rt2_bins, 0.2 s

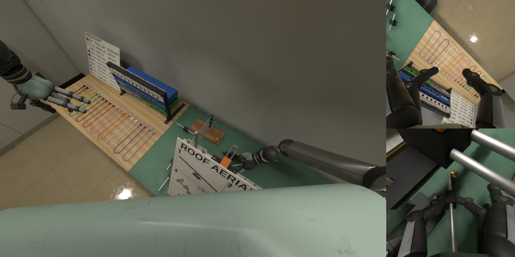R 348 -229 39, 0 71 -71, 100 4 4, 15, tips 0 -17 144, 23 78 145, 0 16 145, -23 77 145. L 506 479 413, 0 0 -100, 1 100 0, 48, tips 0 33 145, 23 -103 129, 0 -32 146, -23 -102 129. Base. Camera 123 -4 846, 52 -4 -85, -7 -100 0

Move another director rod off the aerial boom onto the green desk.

0 132 129 128 129 129 113 254 128 128 128 128 128 128 128 128 128 128 128 128 128 128 128 128 128 128 158 128 128 128 128 128 128 128 128 128 128 128 128 128 128 128
